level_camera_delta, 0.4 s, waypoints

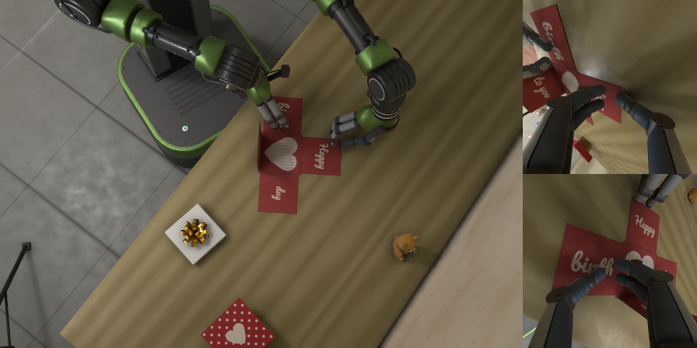R 50 1257 466, 46 80 -39, 18 -52 -84, 12, tips 0 -14 145, 12 15 146, -12 15 146. L 198 1257 410, -58 79 -18, 81 55 -20, 14, tips 0 16 145, 12 -15 146, -12 -15 146. Base. Camera 1281, 1 97 25, 100 -1 0

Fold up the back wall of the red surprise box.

R499505501500500501515t500486504i500501500m500501500 L492483501500500501501t500500500i500499501m500499501 B500500500
